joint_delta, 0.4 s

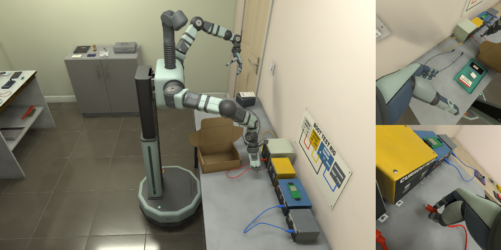R joints 97 31 39 75 62 8 53, 530 -389 52, 17 13 -98, -5 -99 -14, 2, tips 13 28 104, 14 48 106, 5 38 54, -8 35 48. L joints 150 28 0 88 -8 -66 -1, 473 250 372, -61 -42 -67, -79 23 57, 81, tips 13 10 103, 18 -89 104, 3 -89 105, -11 -90 102. Torso joints 807. Base. Camera 109 -1403 1150, 3 80 -60, 100 -4 -1

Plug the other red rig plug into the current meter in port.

R499500500499499501500498t503509498i501490497m500500500r500501499 B500500500
